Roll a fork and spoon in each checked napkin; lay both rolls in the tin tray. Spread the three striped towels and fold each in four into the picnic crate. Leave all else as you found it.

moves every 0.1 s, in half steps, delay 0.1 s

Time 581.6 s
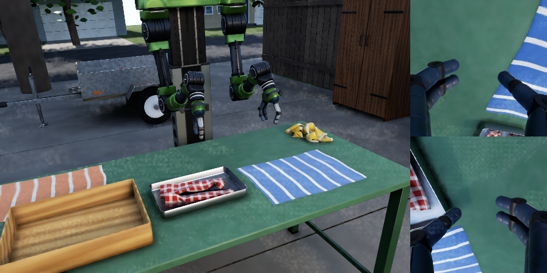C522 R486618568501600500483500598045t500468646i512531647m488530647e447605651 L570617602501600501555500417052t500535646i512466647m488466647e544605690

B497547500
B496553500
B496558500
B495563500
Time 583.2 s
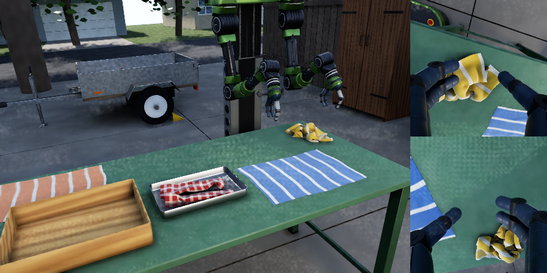C522 R577617614500600500483500598045t500468646i512531647m488530647e536605696 L661617648500600500555500417052t500535646i512466647m488466647e633605735

B498528500
B498519500
B499510500
hold
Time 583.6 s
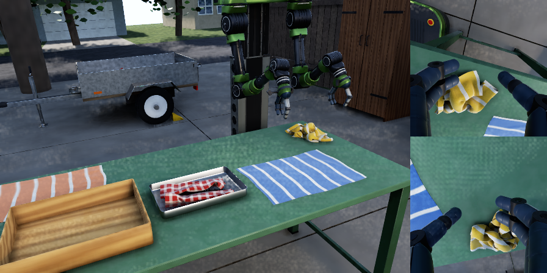C522 R589617620500600500483500598045t500468646i512531647m488530647e548605702 L672617653500600500555500417052t500535646i512466647m488466647e645605740

hold
hold
hold
hold
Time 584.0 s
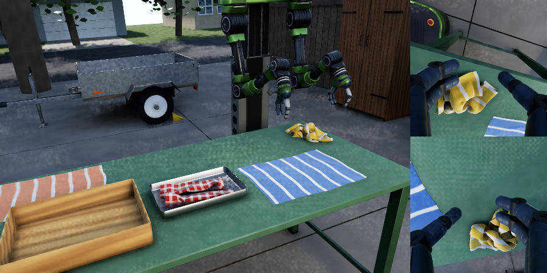C522 R589617620500600500483500598045t500468646i512531647m488530647e548605702 L672617653500600500555500417052t500535646i512466647m488466647e645605741

R506508523500498500500 L485510499500502500500t500499500i500501500m500501500
R511520543500496500500 L468520492500506500500
R515530560500494500500 L456530488500508500500t500496499i500503499m500503499
R517532566500494500500t500501500 L453532487498508501500t500498500i500502500m500502500
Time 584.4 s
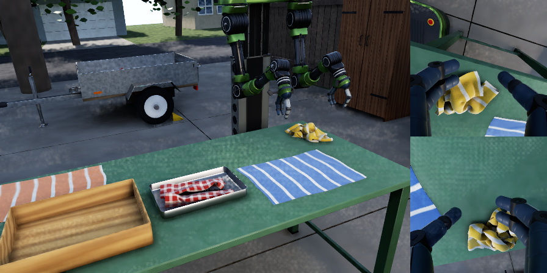C522 R590618622500600500482500598045t500468646i512531647m488530647e547605704 L671619653500600501555501416051t500535646i512467647m488467647e645605741

R517534566500494500500 L451532488498508501500t500497500i500502500m500502500
R517532566500494500500 L451532488498508501500m500502500
R517534566500494500500 L451532488500508500500t500497500i500502500m500502500
R516532562500494500500 L454532489500508500500t500500501i500500501m500500501
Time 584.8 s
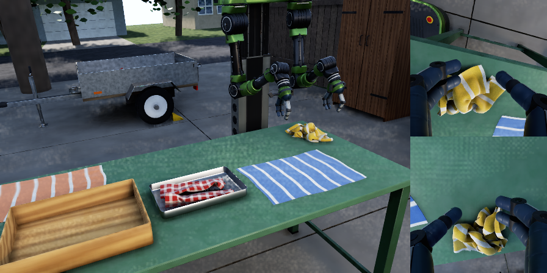C522 R593624633500600500478500598045t500469646i512531647m488530647e543607713 L663624651500600500551500414045t500531645i512469646m488469646e643605743

R512522545 L468522492t500501500i500501500m500501500
L482512496498504501500t500501500
hold
R501500504
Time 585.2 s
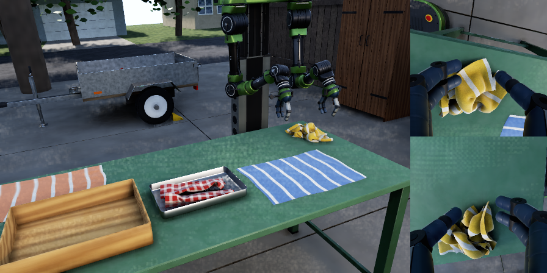C522 R595628641500600499476501597045t500469646i512531647m488530647e539607718 L657628649500600500548500412044t500531646i512470647m488470647e642605744

hold
hold
R501504504501502497500t500501500i500498500m500498500 L496502501500496500500t500499500
R504510505501506497500t500505500i500495500m500495500 L493508498500490500500t500497500i500503500m500503500
R512524509502512495500t500504499i500497499m500497499 L485518495500480500500t500496499i500502500m500502500
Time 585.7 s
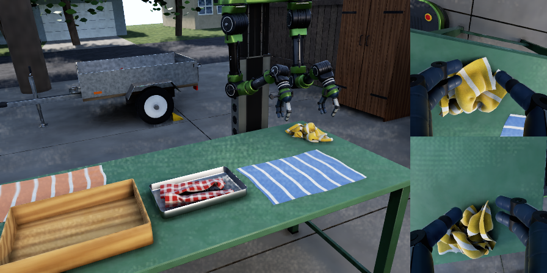C522 R595628641500600500476500597044t500469646i512530647m488530647e539607718 L656629649500600500547500412044t500531646i512470646m488470646e642605744

R517534511504518492500t500503500i500496500m500496500 L480530490500470500500t500497500i500503500m500503500
R522542514505522490500t500502499i500498499m500498499 L475540490500464500500t500498500m500501500
R522544515505524490500t500505499i500495499m500496499 L474546488500462500500t500495499i500504499m500504499
R525546517507528489500t500505500i500495500m500495500 L475552490500460500500t500499500i500501500m500501500
